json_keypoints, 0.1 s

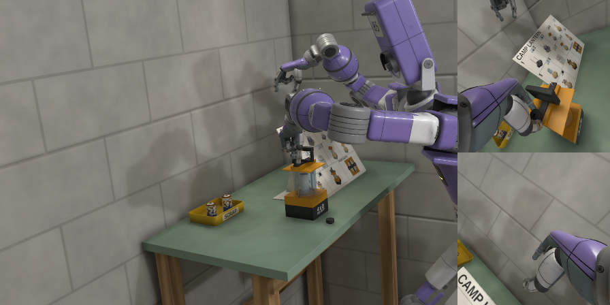R 465 -394 381, 32 -11 -94, 89 -30 34, 28, tips 16 17 124, 15 77 126, 6 44 74, -10 40 66. L 468 -79 199, 0 0 -100, -27 96 0, 10, tips 16 -29 124, 16 -64 125, 6 -44 67, -10 -40 59. Base. Camera 588 1597 643, 5 -97 -23, -99 -3 -11
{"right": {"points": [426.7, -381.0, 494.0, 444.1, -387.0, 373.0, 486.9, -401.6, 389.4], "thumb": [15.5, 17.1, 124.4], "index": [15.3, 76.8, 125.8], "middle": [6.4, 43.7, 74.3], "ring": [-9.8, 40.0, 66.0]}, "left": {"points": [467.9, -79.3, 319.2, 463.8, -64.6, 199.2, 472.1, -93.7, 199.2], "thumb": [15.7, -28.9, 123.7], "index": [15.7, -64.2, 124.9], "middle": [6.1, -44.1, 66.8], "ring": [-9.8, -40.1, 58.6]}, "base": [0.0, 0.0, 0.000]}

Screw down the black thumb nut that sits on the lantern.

{"right": {"points": [426.7, -381.3, 493.8, 444.1, -387.3, 372.8, 486.8, -401.8, 389.2], "thumb": [15.6, 16.9, 124.4], "index": [15.3, 76.9, 125.8], "middle": [6.5, 43.7, 74.4], "ring": [-9.8, 40.1, 65.5]}, "left": {"points": [467.6, -79.2, 319.2, 464.4, -64.7, 199.2, 471.2, -93.4, 199.2], "index": [15.6, -65.3, 124.8], "middle": [6.1, -44.1, 68.9], "ring": [-9.8, -40.1, 60.7]}}
